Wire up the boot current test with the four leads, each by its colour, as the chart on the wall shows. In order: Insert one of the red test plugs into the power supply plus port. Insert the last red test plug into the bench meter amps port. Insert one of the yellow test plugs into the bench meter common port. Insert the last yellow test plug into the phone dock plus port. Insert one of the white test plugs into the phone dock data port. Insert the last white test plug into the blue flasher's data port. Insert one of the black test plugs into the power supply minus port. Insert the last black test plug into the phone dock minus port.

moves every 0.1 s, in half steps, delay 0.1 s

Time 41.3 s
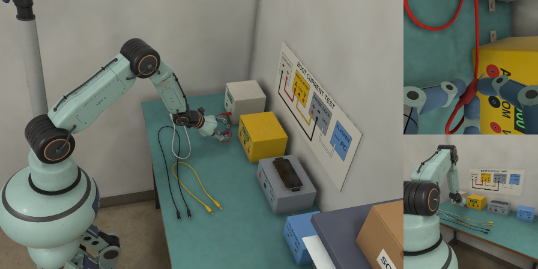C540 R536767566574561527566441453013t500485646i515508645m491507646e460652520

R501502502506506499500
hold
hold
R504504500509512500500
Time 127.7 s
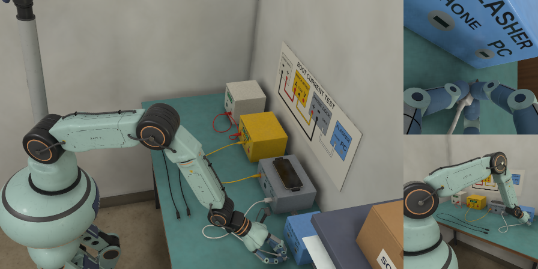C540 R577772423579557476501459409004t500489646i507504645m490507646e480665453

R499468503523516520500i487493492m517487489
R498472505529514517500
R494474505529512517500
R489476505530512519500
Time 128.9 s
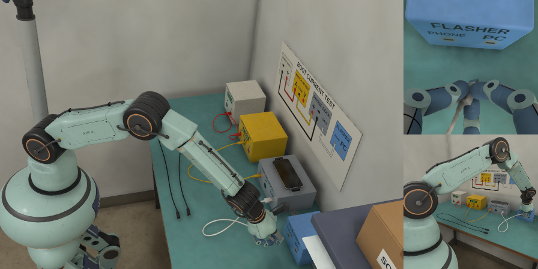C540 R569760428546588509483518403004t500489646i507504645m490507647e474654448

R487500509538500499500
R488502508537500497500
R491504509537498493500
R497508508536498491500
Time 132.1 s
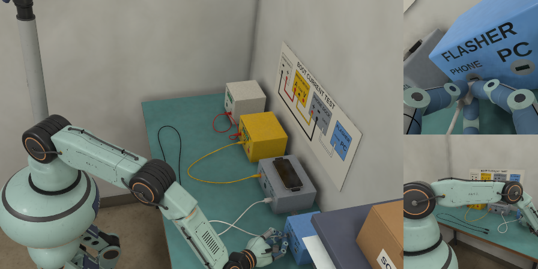C540 R578769436576519563514589457006t500489647i508504646m489507647e478697429

Rt499510495i497499499m510489493
R503500501t499511494i496498498m511489492
R505500502t499511494
R508502503501500502500t499511494
R508504503501500506500
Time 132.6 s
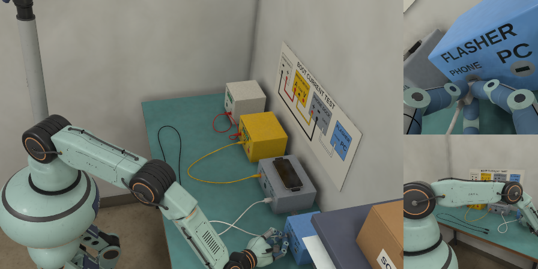C540 R579770436576519563514589457005t500489646i508504646m489507647e478697429

R508504503505502513500t499511494m512488491
R508506503506502517500t499511494i495497497m513487490
R511506504504502512500t499512494i493497497m514487490
R512506505501500506500t499513493i492497496
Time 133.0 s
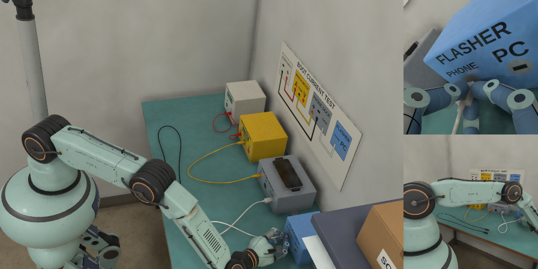C540 R579770436574523563506591460005t500489646i507504645m490507646e478697429

R512504505t499513494i493497497m514486490
Rt499513494
hold
Rt499513493i494498497
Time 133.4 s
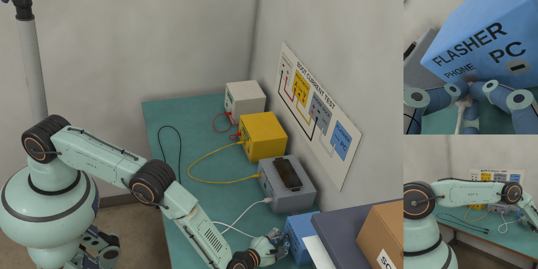C540 R580770436574524563504592460004t500489646i506504645m489507647e478698429

Rt499512494i495498498
R505506506t499512494i497499498m513487490
R504508507498502501500t499511494i497499499m512487491
R504508507493506499500t499511495i497499499
R505506506487508497500t499510495
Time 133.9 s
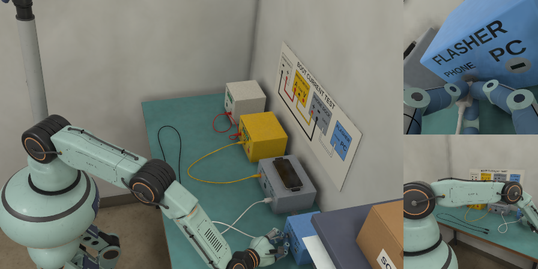C540 R580771436574525563504591460005t500489646i507504645m489507647e478697429

Rt499510495i497500499
R508504507t499510496m512488492
R510504506t499510496
R510504506t499509496
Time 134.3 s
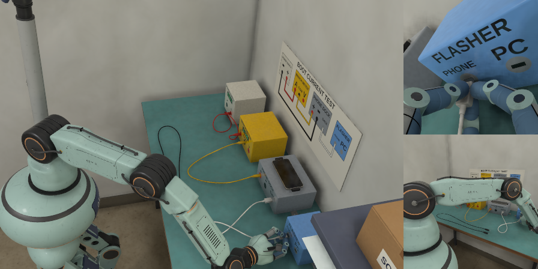C540 R580771437576526559504589455005t500489646i507504645m489507647e478693430

Rt499509495i498499499m512487491
R510504506
hold
Rt499509496
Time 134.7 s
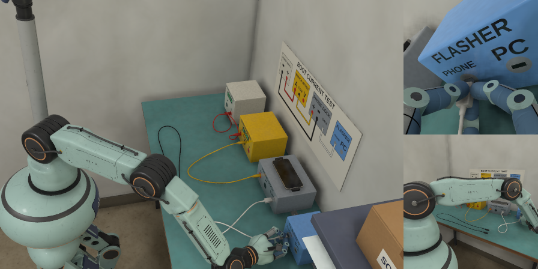C540 R580771437576527559504589455005t500489645i507504645m489507647e478694430

Rt499510495i496498498m515485488
R506502504t499513494i492496496m519483486
R504502503498502501500t499514493m519483485
R504502503488502499500t499514493m518484486
R505500504480500497500t499514493
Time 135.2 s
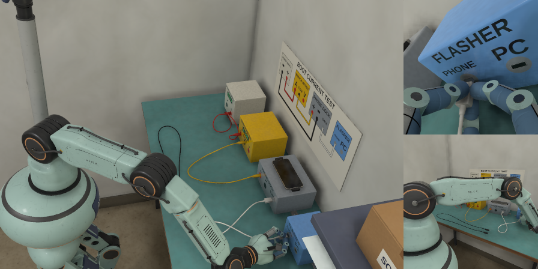C540 R580771437577527558504588453004t500489645i506504645m489507647e478693431

R507502505t499514493
R507504505496500500500t499514493
R510504506t498514493
Rt498514493
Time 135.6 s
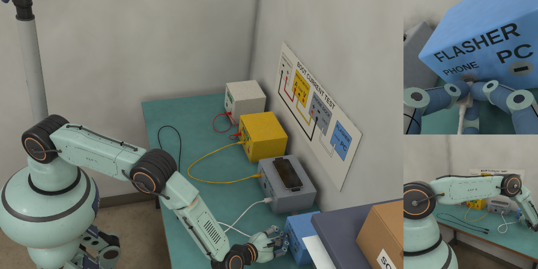C540 R580771437577530556506584447004t500490645i506504645m489507647e479690431

R510504506t498513493m518483486
Rt498513493i493496496
Rt498513493
Rt498513494
Rt498517491i490494494m523480480
Rt498524485i480488485m532476469
Rt498526483i478487483m533475466
R513506507t498526483m533475466
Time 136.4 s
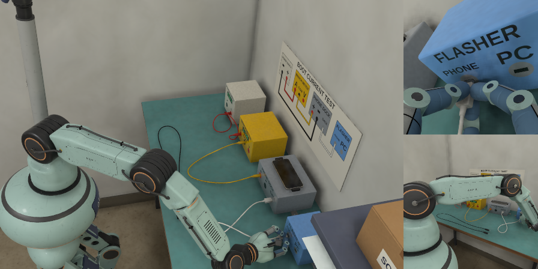C540 R580770437577530556505584447003t500491645i506504645m490507646e479690432

R513506509t498525484m532475468
Rt498524484m531476469
R514506511t498524484i479488484
Rt498524484m532475468
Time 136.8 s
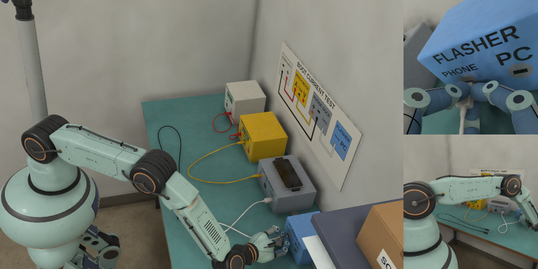C540 R580771437577530556505584447003t500491645i505504645m490507646e479690432

R515506512i473483475m532480473
hold
hold
hold
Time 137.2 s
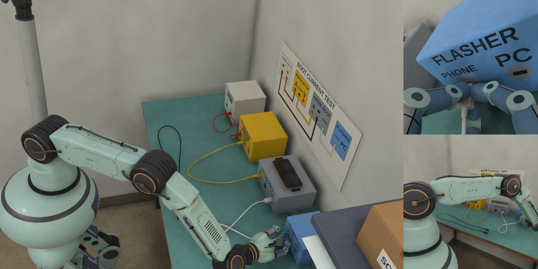C540 R581771437577530556505584447002t500492644i505504644m491509646e479691432

hold
R514506513
R516506514
R517506516
R520506517
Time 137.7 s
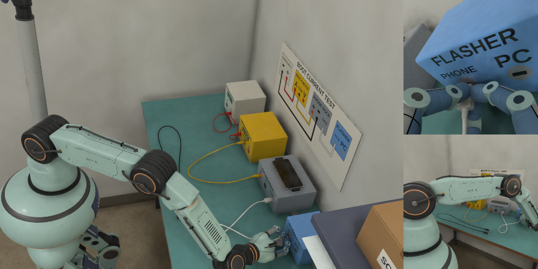C540 R581771437577530556505584447002t500492644i504504644m491509646e479691432

R520506517
R519506520
R519506520t500522487i475483478
hold
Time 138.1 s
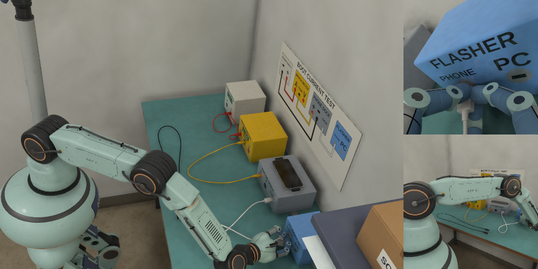C540 R582770436577530556505584447001t500493643i503505643m492510646e479691432

R519508520
hold
hold
hold
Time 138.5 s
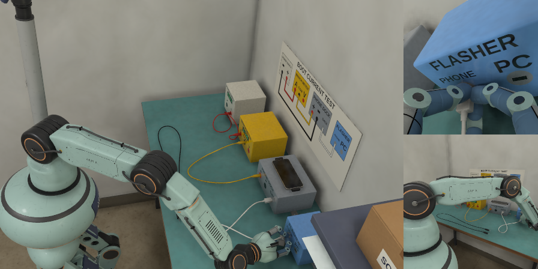C540 R582770437577530556505585447001t500493644i503505643m492510646e479692432

hold
R509504509t500517490i481486484m524482481
R504500503t500506497i493495496m509493495
R503500501t500499500i501500500m499500500
R503500501t500497500i503501500m498501500
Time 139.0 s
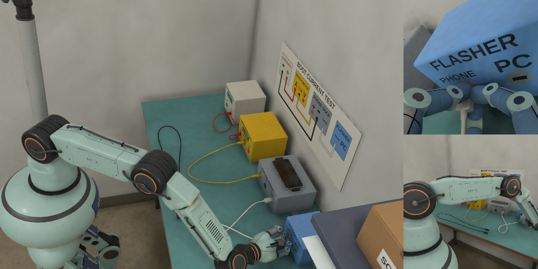C540 R582770437577531556505585447002t500493644i503505643m491511647e479691432

R501500502t500495500i504502500m497502499
R498498501t500491501i510504502m494500499
R491498500503496501500t500490502i511504502m494499499
R481500498508494503500t500494502i508502502m496498500
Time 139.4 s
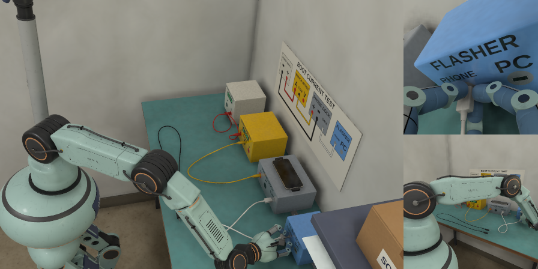C540 R582770437577531556505584447012t500487644i508507644m487513646e479691432

R475502499511492504500m498498500
R473502500509492504500i502500502
R477502503494498501500i502500501
R484500504475506495500
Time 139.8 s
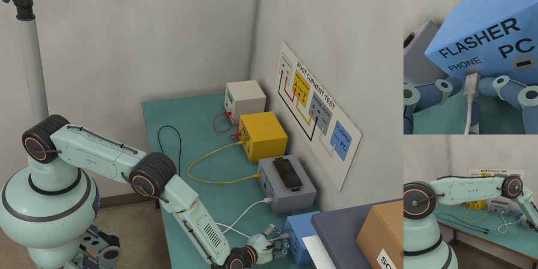C540 R577770437573529562506588452022t500480646i516510646m483510646e478691430

R489498505458514492500
R494500505448520491500
R494500505445520490500
R495502507449520492500
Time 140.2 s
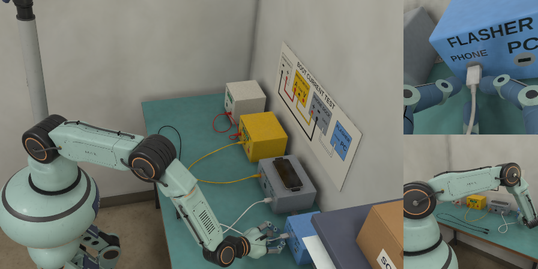C540 R575770437580539545505571429023t500481646i517509647m483510646e478677435

R496502505460516496500
R498502501473510496500
R500502500487504497500
hold
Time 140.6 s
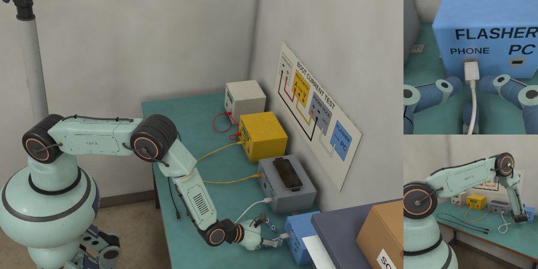C540 R574771437586545522499546411023t500481646i517509647m483510646e479668443

hold
Rt500504500i496498500m504498500
R499498503
Rt500504500i496498500m504498500
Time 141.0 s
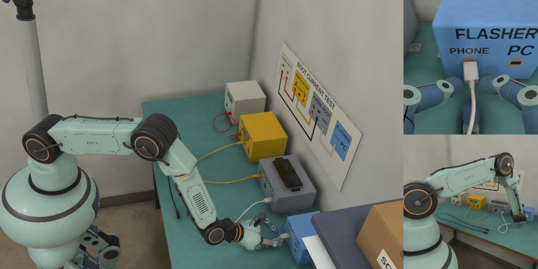C540 R574771437587545521498545411019t500483646i515509647m484509646e479668443

R501500502t500504500i495498500m504497500
Rt500504500i496498500m504497500
Rt500504500i496498500m504497500
Rt500502499i497498498m503498498
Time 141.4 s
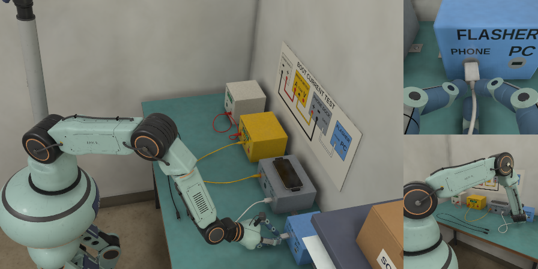C540 R574771438587545521498545411009t500488646i511506647m489506647e479668443

Rt500505498i492495496m507496497
R503500501t500505498m507496497
R505500502m506497497
R511500504
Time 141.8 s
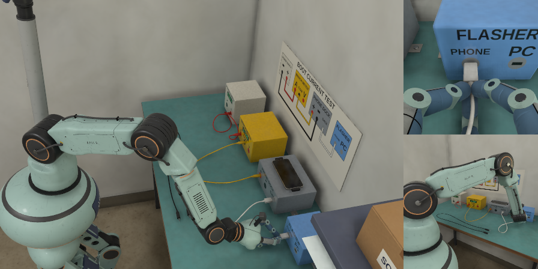C540 R574771438587545521498545411002t500491645i509504646m492504645e479668443

R518500504
R522500504i493497497
R526498507t500503499i492496496m507497497
R526500507t500504498i492495495m508496496
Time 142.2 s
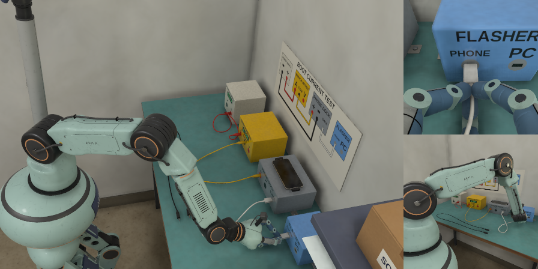C540 R575771438586546521498545411001t500492644i507505645m491504645e479669444

R528500506499500498500t500504498i491494495m509496496
Rm510495496
hold
hold
R518502504t500503499i492494496m508496497
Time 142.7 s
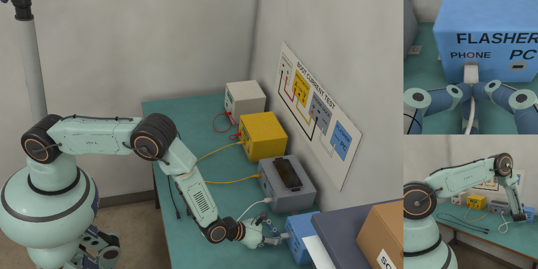C540 R575771438586546521498545411001t500493644i507505645m491504644e479669444

R510502502t500502500i493495497m507497498
R503502501i494495497m506497498
R499502498t500502500i495496497m506498498
R500502500t500502499i495496497m505498498
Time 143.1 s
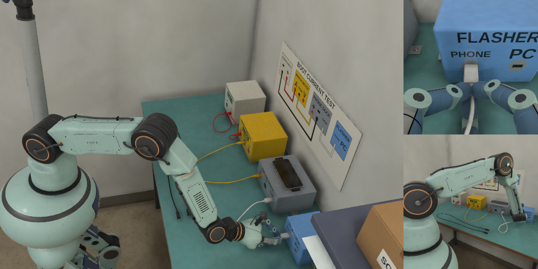C540 R575771438587545521498545411002t500492645i508505646m491504645e479668444

Rt500502499
hold
Rt500502499
Ri495497498
Rt500498500i499499499m501501499
Rt500492501i505503500m496504501
Rt500489502i509505501m492506502
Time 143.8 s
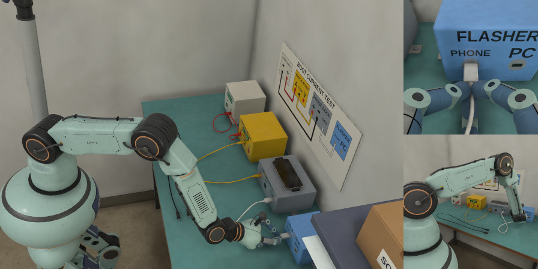C540 R574771438587545521498545411004t500490645i508505646m491504645e479668444

R500500500t500491501i509506501m492506501
Ri508504501
Rt500498500i506503501
Ri502501500
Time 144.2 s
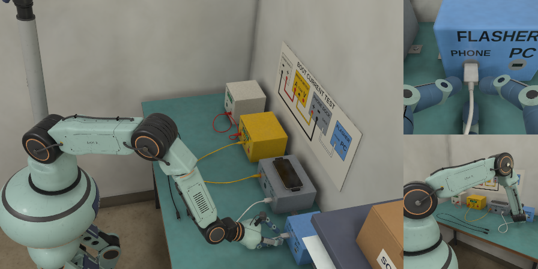C540 R574771438587545521498545411024t500480646i517510646m483510646e479668444

hold
Ri499500500
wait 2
R491496491
R484488481
R479472463500506504500
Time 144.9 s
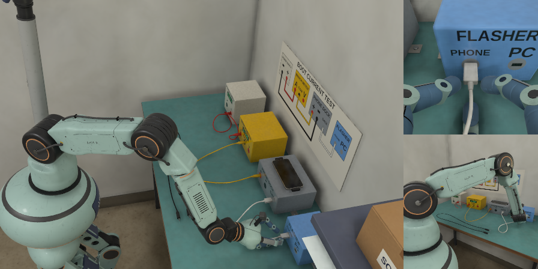C540 R574770437587545521498545411025t500479647i518511646m482510646e479668443

R474458453500512509500
R458450479503518519500
R443450511506522530500
R429466541508522538500
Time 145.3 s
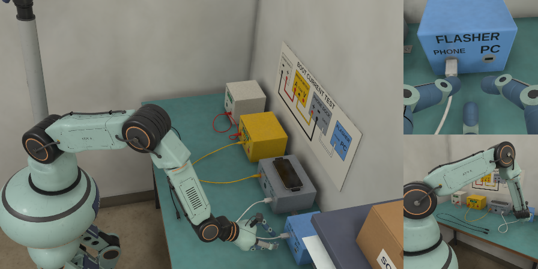C540 R567762430585551514488545412025t500479647i518511646m482510646e474656442

R419488557507522541500
R415500563507520539500
R415504566505520540500
R416506565504520538500
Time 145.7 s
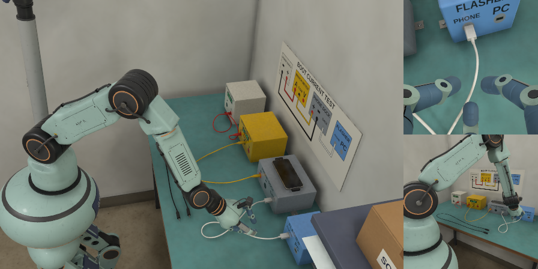C540 R549759440568573505461542418025t500479647i518511646m482510646e465638454

R414508569501518538500
R414510569498516535500
R414512569495516534500
R414514569491516536500
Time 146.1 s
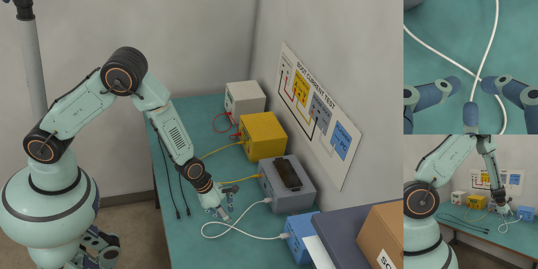C540 R530760454547588497440529425025t500479647i518511646m482510646e459629465

R414516569488514533500
R414518569486512530500
R415522566484510531500
R428526557483508529500
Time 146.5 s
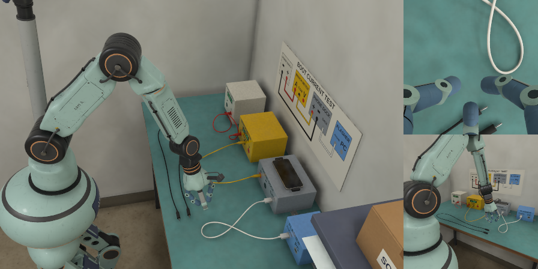C540 R511763468524596485428508431025t500479647i518511646m482510646e455626476

R444532544483508524500
R469534527488506517500
R491530509
R500518500499500503500
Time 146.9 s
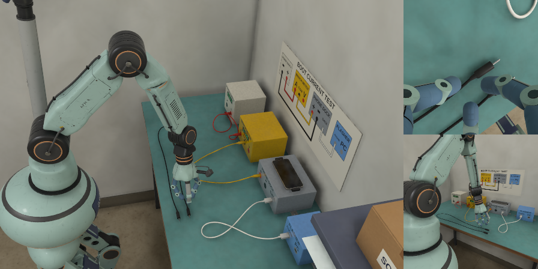C540 R499769477507596473425487436025t500479647i518511646m482510646e458630486

hold
hold
R502500490505500502500
R504500478510500502500
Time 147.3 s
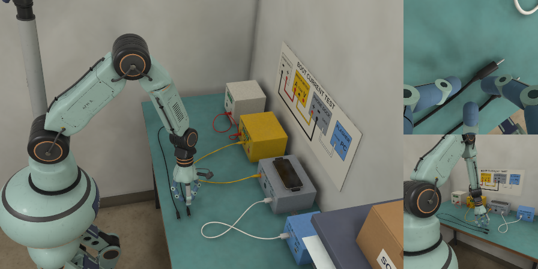C540 R499771477506596472425486436025t500479647i518511646m482510646e460632486

R508502462517500503500
R510504454521498505500
R510512463515498503500
R506520481509498500500
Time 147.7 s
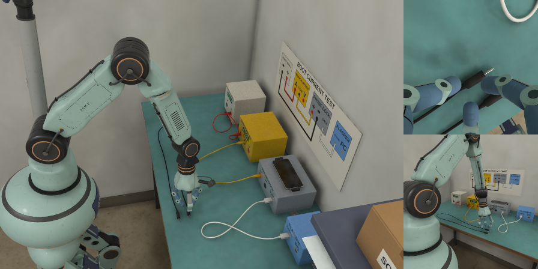C540 R500772470503599484425491434025t500479647i518511646m482510646e461632478

R502518495
R498514501
R499510503
R499508503
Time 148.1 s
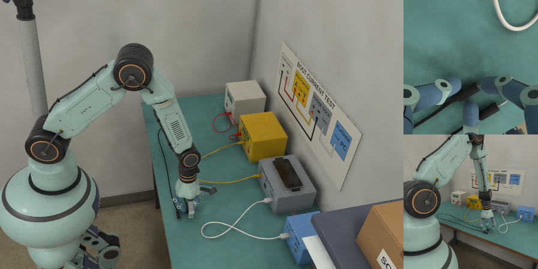C540 R501776467503599488426494433025t500479647i518511646m482510646e464634475

R499506503
hold
Ri499499500
hold
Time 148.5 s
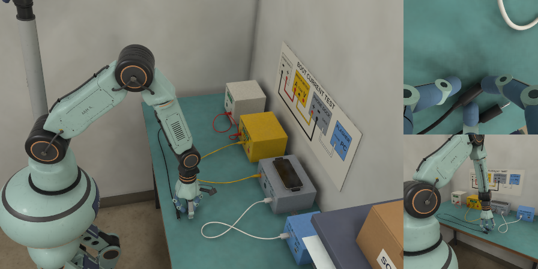C540 R501777468503599487426494433026t500479647i518511646m482510646e464635476

Rt500501500i500499500
R500504500t500505500i501500500m504498500
R501508502
Rt500505500m504498500
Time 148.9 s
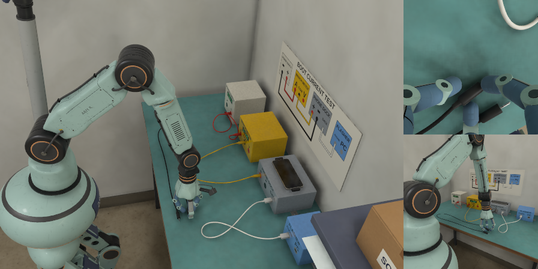C540 R501777468503599487426494433024t500481647i519511646m483510646e464635476

Rt500505500m504498500
R497508499m504497500
Rt500501499i498499499m501499499
hold
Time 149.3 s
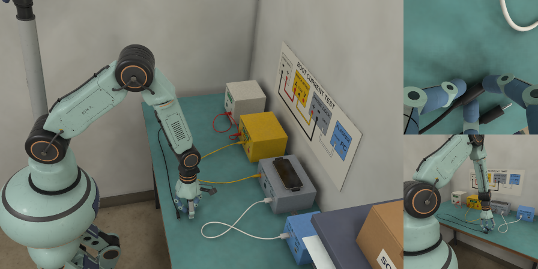C540 R501777468504599488426494433019t500486647i520512647m487508647e464635476

hold
R497504499t500501500
R497494499t500504499i494497499m504498499
R499478503t500505498i492496498m507497497
